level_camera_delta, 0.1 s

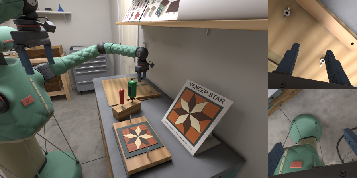R -344 143 471, 0 100 0, -2 0 -100, 110. L 65 406 961, 1 100 0, -71 0 -70, 47. Camera 553, 0 45 89, 100 0 0

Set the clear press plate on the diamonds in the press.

R500500500500500500500 L482508553500512501500
